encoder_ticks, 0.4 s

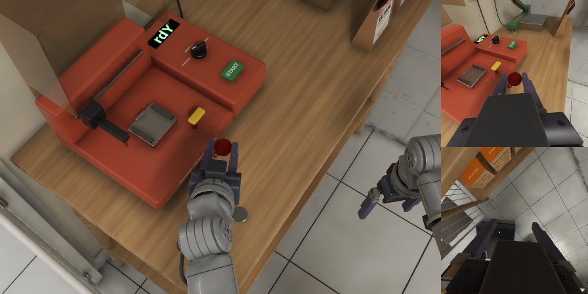R joints 2 95 95 0 -90 -2, 640 -194 895, 0 0 -100, 0 -100 0, 80. L joints 0 53 67 26 -33 -30, 769 109 1014, 83 -24 -50, -28 -96 1, 32. Torso joints 643. Camera 372 171 1779, 46 -7 -88, -17 -99 -1
2074,95,95,2048,1024,2021,80,2044,53,67,2340,1668,1712,32,643

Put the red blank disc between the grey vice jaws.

2074,95,95,2048,1024,2021,80,2078,78,92,2112,1719,1977,20,643
